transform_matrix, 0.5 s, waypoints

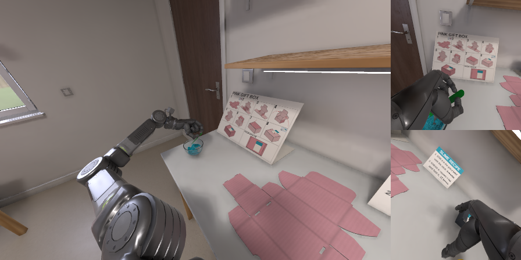R 377 -303 971, 9 1 -100, 97 23 9, 96, tips 15 -11 123, 24 104 125, 6 104 126, -10 40 66, -22 39 60. L 332 600 947, 38 -58 -72, -89 -44 -11, 6, tips 18 -31 109, 19 -58 108, 7 -45 63, -10 -43 55, -22 -42 51. Base. Head 65 26. Camera 110 84 1297, 31 81 -49, 89 -43 -14
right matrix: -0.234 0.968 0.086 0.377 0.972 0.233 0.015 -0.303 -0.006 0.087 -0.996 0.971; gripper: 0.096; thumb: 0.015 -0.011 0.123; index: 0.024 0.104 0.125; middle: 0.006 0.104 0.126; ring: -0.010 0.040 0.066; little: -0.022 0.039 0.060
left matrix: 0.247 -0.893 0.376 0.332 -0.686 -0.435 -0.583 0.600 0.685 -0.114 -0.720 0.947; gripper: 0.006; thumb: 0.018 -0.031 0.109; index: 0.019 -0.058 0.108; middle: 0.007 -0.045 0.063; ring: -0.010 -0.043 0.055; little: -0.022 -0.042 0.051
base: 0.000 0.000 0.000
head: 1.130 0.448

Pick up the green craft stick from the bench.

right matrix: -0.234 0.968 0.085 0.377 0.972 0.234 0.015 -0.303 -0.005 0.086 -0.996 0.971; thumb: 0.015 -0.011 0.124; middle: 0.006 0.105 0.126; little: -0.021 0.039 0.060
left matrix: 0.327 -0.674 0.663 0.340 -0.313 -0.739 -0.597 0.645 0.892 -0.013 -0.452 0.971; gripper: 0.000; thumb: 0.020 -0.052 0.095; index: 0.023 -0.039 0.095
